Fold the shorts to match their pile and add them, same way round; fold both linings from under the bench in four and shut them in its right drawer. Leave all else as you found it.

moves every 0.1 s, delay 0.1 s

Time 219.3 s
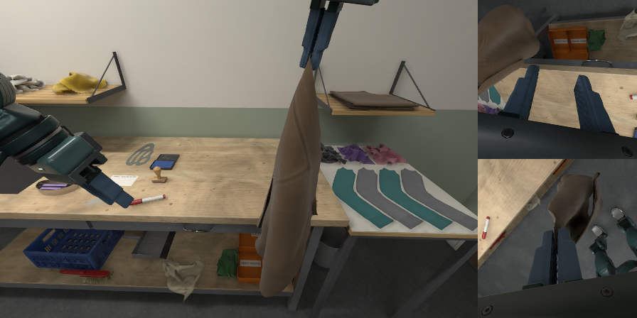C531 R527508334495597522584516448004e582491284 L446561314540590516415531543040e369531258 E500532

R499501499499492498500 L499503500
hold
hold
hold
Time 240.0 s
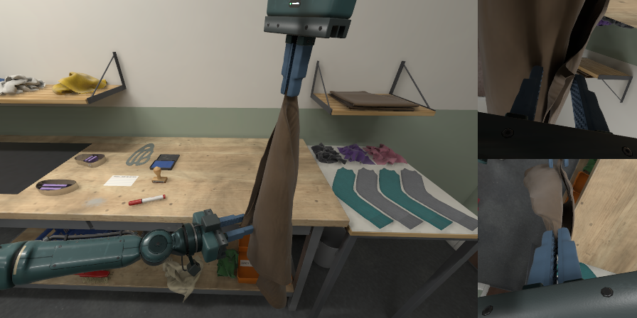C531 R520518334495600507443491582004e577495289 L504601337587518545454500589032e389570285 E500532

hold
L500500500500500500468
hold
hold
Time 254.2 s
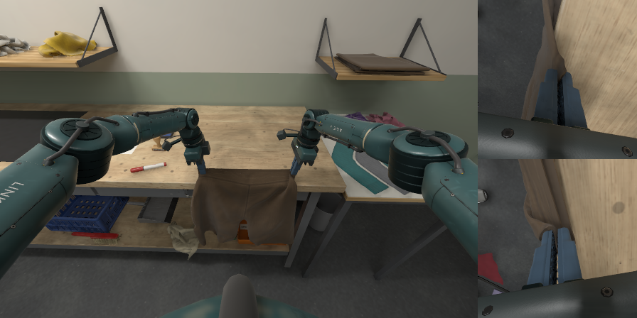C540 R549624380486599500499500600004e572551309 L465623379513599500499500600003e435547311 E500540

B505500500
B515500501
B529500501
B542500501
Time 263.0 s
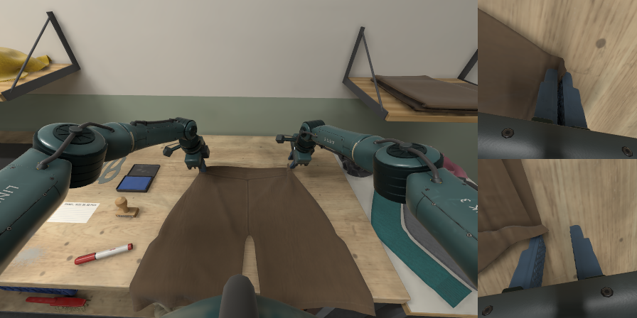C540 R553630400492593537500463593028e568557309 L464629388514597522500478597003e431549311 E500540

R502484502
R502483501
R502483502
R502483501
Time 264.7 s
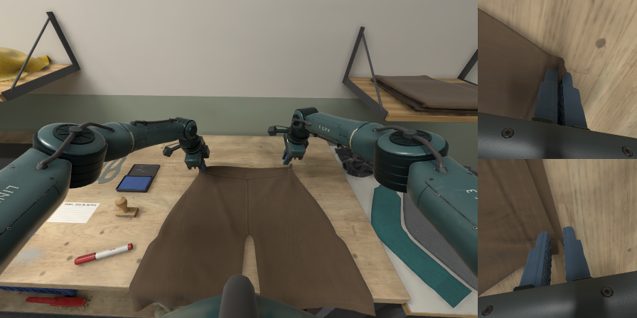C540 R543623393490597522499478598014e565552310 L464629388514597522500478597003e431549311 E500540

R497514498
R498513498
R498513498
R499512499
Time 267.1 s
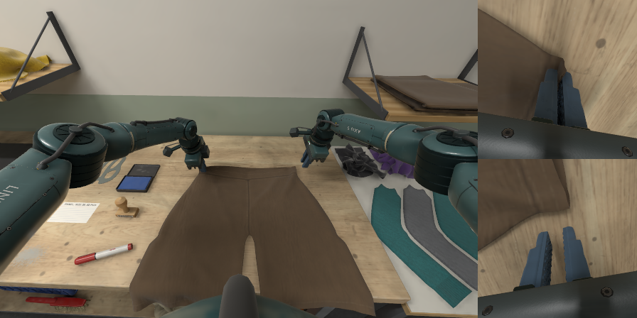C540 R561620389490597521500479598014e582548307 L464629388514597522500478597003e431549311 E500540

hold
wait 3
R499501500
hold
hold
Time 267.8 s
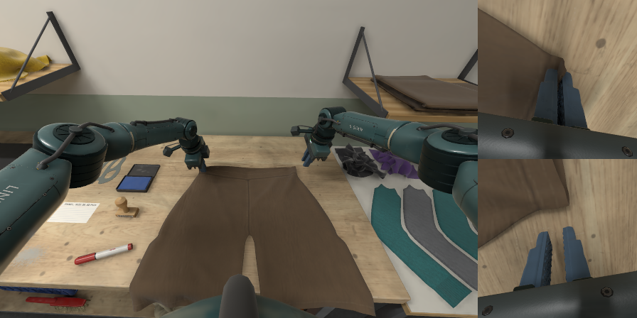C540 R561620389490597521500479598014e582548307 L464629388514597522500478597003e431549311 E500540

hold
R491497485499494499536 L500500500502500499500
R483494470497487497500e521480492
R480491463496485496500e519478493 L500499500503500499500
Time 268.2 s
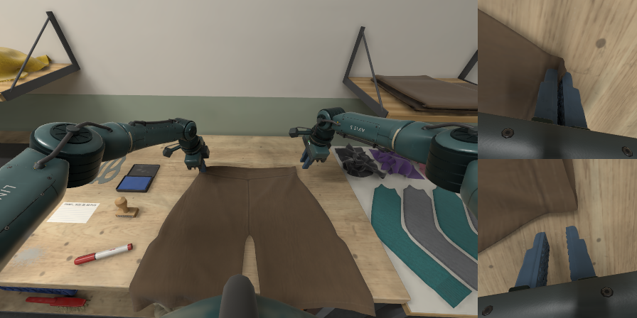C540 R558619382490598518490481598029e587545305 L464629388514596524500476597003e430548311 E500540

R480492463496485496500e516484493
R480493464496485496500 L499500501502500499500
R480492465496485496500 L500500500503501499500
R479492464495485496500 L500500500
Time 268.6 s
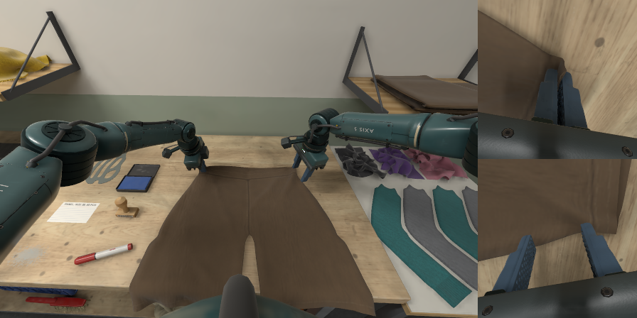C540 R550616369493599512470486594050e591539303 L464629388516595526499473596003e428547311 E500540

R480492464495485497500 L499500500502500500500
R480492465496485497500 L499500501503500499500
R480492465496485496500 L500500501503500499500
R479492464496485496500 L500500500503500499500
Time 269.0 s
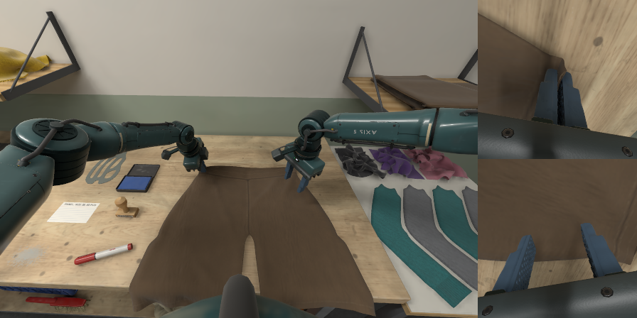C540 R541613353496600505449494586050e593535302 L464629388517594530500470595003e426546310 E500540

R478493465496485497500
R472499468497485498500e489493505 L499500501502500499500
R465504471499486499500e481495509 L500500501502500499500
R461507471499486500500 L500500500502501499500
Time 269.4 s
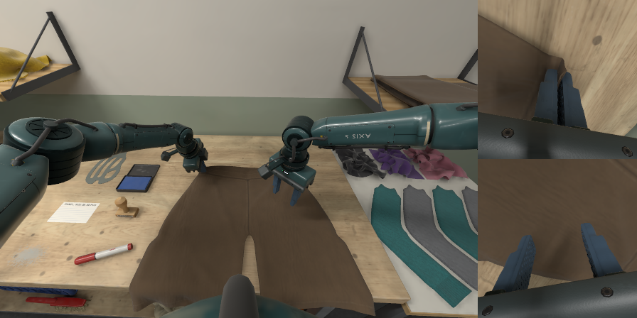C540 R528611337500600501429500570050e589531304 L464629388518593533499466594003e423546310 E500540

R460507471499486500500 L500500500502501499500
R461507472500486500500 L500500500502500499500
R460506472500486501500 L500500500502500500500
R461506471500486501500 L499500501502500500500
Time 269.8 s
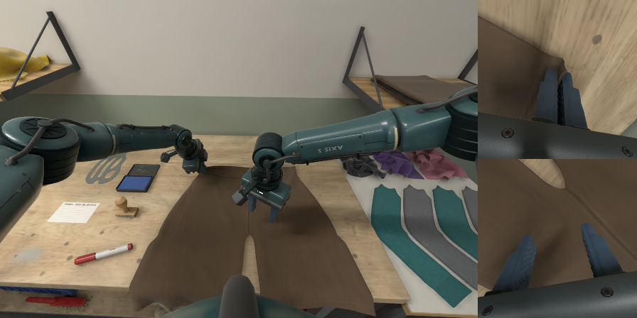C540 R510614325500600500416500554050e577533308 L464629388519592536500464593003e422545310 E500540

R461507471500486500500 L500500500502500499500e498497500
R461507471500486500500 L500500500502501499500e498497500
R461507472500486500500 L500500500502501499500e498498500
R461507472499486501500
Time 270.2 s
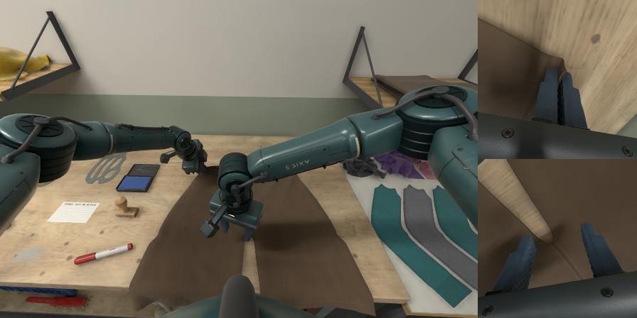C540 R493618312501600501406500534050e562535311 L464629388520590538500461592003e421544309 E500540

R461506472499486501500 L500500500502500499500
R461506471500486500500
R464506473500487500500 L500500501502500499500
R477504484500492501500
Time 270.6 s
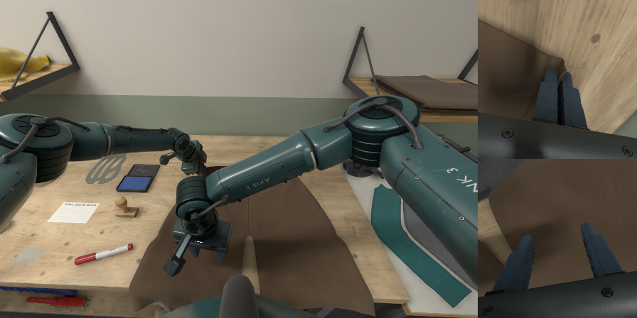C540 R477621300501600500401501514050e545539311 L464629388522589540499459591003e420544309 E500540

R492501495 L500500500
hold
R501500500500500500500
R500500500
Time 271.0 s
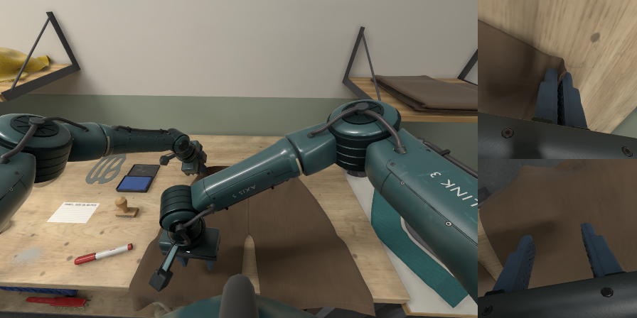C540 R475621299500600500401500512050e543539311 L464629388522589540499459591003e420544309 E500540

E500504
E500519
E500535
E500539
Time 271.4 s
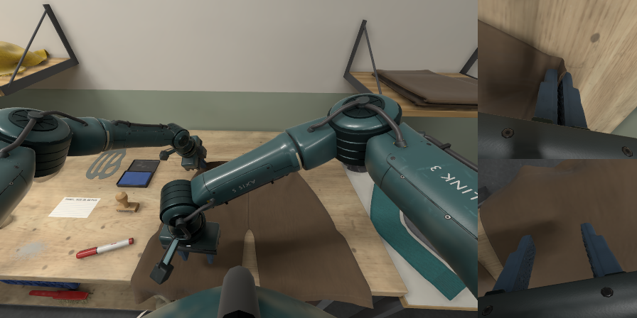C543 R475620300500600500401500512050e543538312 L464627389522589540499459591003e420543310 E500544

hold
hold
hold
hold
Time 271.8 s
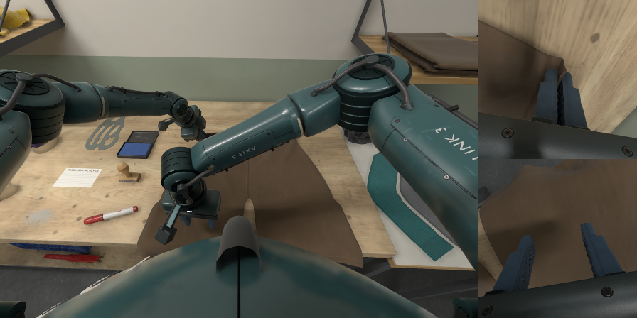C549 R475618301500600500401500512050e543536313 L464626390522589540499459591003e420541311 E500549

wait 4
L501500500 B499501500
L503500500 B499503500
L504500500 B500504500
L505500501 B500506500
L508500501 B500507500
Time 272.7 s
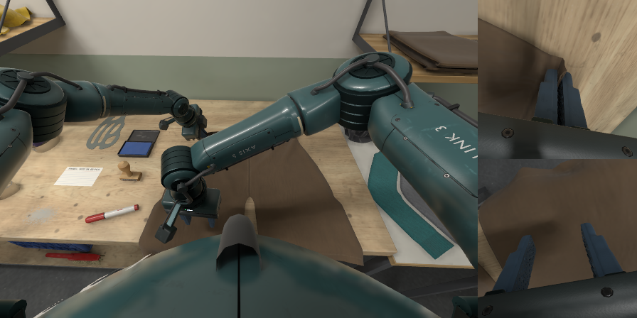C549 R475618301500600500401500512050e543536313 L465626390522589540499459591003e421541311 E500549

L509500500 B500509500
L510500500 B500510501
L511500500 B500511501
L513500500 B500512500
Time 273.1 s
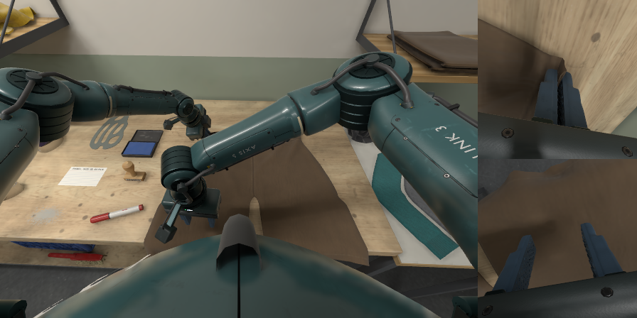C549 R475618301500600500401500512050e542536313 L469626390522589540499459591003e423541312 E500549

L514500501 B500514500
L515500501500501500500 B500514500
L515500500 B500515501
L516500500 B500516501
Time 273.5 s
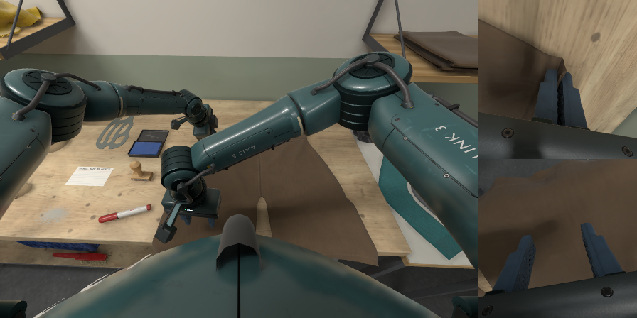C549 R475618301500600500401500512050e542536313 L476626390522589540500459591003e428542313 E500549

L517500500 B500516500
L516500500 B500516500
L517500500 B500516501
L517500500 B500517501
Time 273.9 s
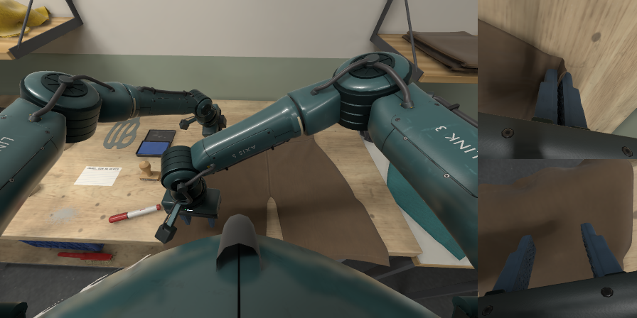C549 R475618301500600500401500512050e542536313 L483626390522589540500459591003e433543313 E500549

L517500501 B500517500
L516499501 B500516500
L516500500 B500515500
L516500500 B500515501
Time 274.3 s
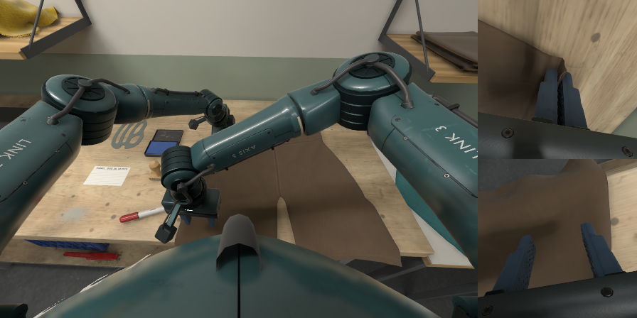C549 R475618301500600500401500512050e542536313 L490626390522589540500459591003e439545313 E500549

L514500500 B500514501
L513499500 B500513500
L512500501 B500512500
L512500500 B500511500
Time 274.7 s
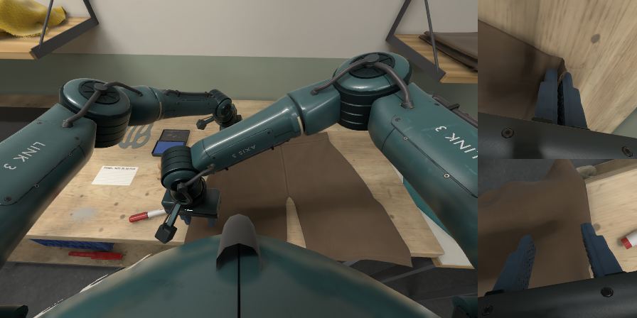C549 R475618301500600500401500512050e542536313 L496625390522589540500459591003e444546313 E500549

L510500500e510499499 B500510501
L509500500 B500509500
L507500501 B500507500
L506500500 B500505500
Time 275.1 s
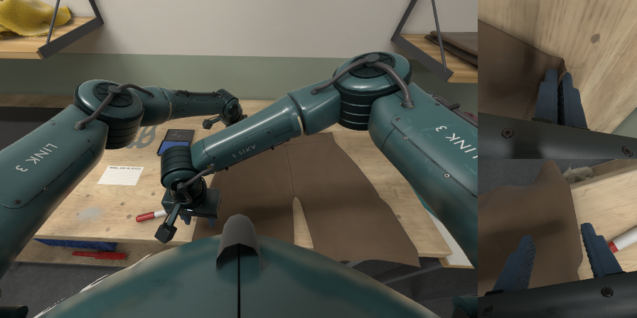C549 R475618301500600500401500512050e543536313 L500625390522589540500459591003e448547313 E500549

L504500500 B500504500
hold
hold
hold
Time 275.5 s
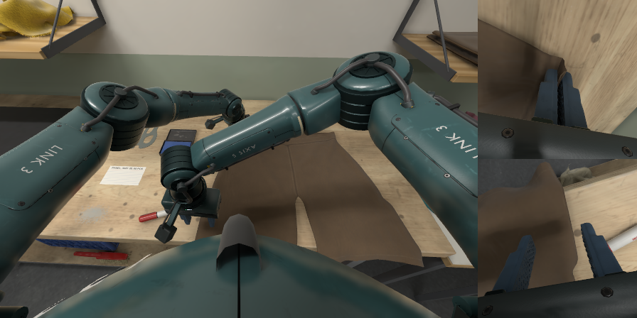C549 R475618301500600500401500512050e543536313 L502625390522589540500459591003e450547313 E500549

hold
hold
R500507498500500500497
R500515497
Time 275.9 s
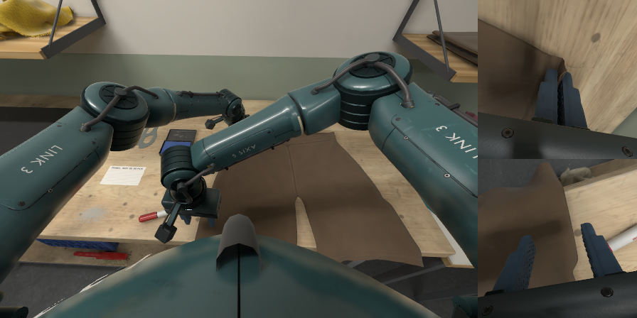C549 R475618301500600500401500512050e543537313 L502625390522589540500459591003e449547313 E500549

R500518496
R500517497
R500517497
R500517497
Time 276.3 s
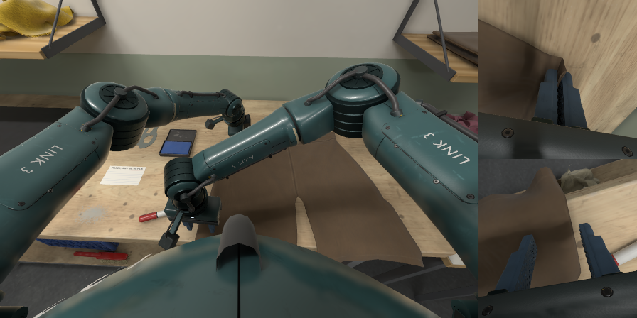C549 R475625299500600500401500512047e541541312 L502625390522589540500459591003e449547313 E500549

R500512497
R500507499 L500500500
R500505500
R500505500
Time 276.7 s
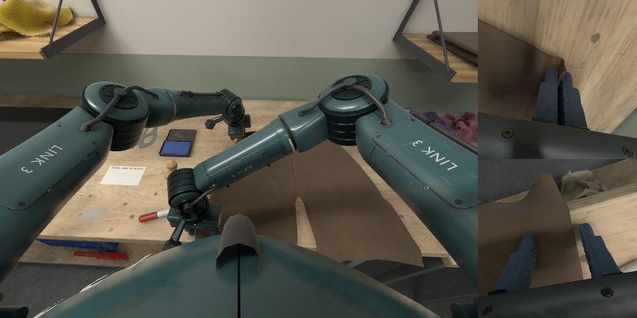C549 R475630299500600500401500512047e540543312 L502625390522589540500459591003e449547313 E500549

hold
hold
hold
hold
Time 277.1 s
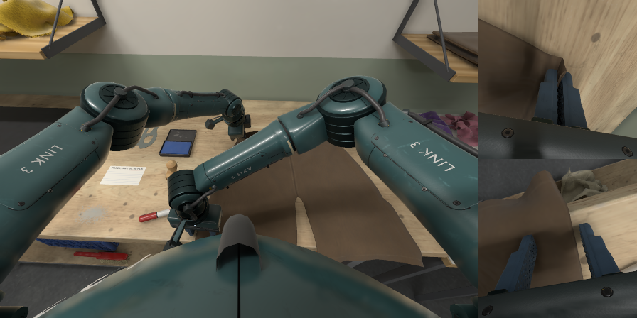C549 R475631299501600500401501512047e540544312 L502625390522589540500459591003e449547313 E500549

R500502500500500501494
hold
R500503500
hold
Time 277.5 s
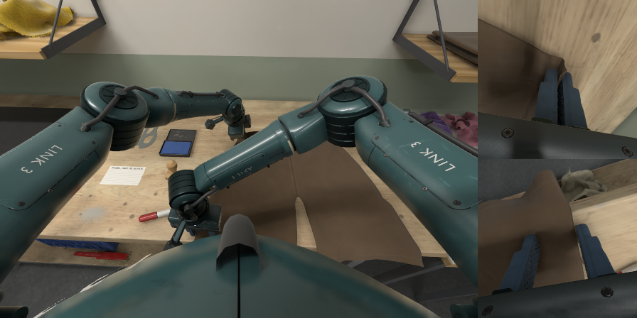C549 R475631299500600500401500512042e540544312 L502625390522589540500459591003e449547313 E500549

R500503500500500500492
hold
R499503500500500501492
hold
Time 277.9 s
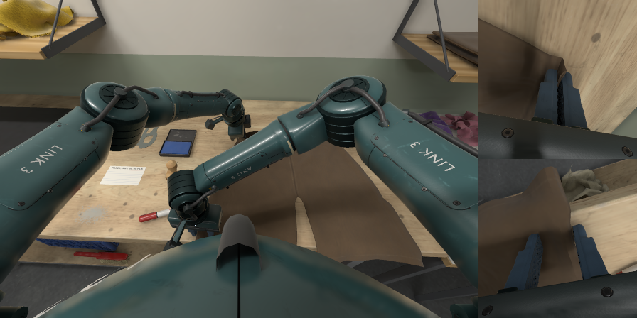C549 R475631299501600500401501512027e540544312 L502625390522589540500459591003e449547313 E500549

R499503500500500501492
hold
R499503500500500501493
hold
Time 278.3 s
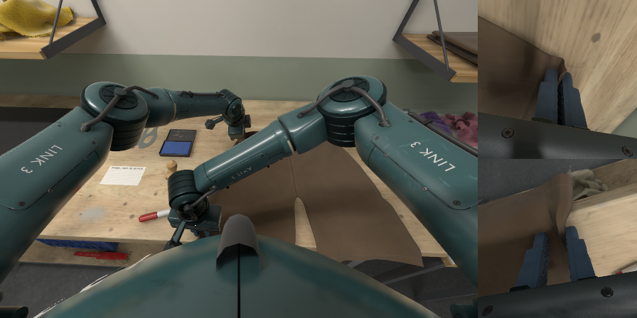C549 R475631299500600501401500512014e540544312 L502625390522589540500459591003e449547313 E500549

R500503500499500500493
R500503500499500500493
hold
hold
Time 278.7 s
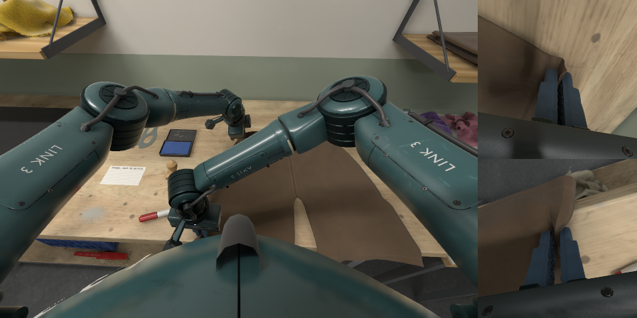C549 R475631299500600500401500512008e540544312 L502625390522589540500459591003e449547313 E500549

hold
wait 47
R504497500 L500498501499496498500
R508490500 L501496501498491496500
R510486500 L501494500498489495500
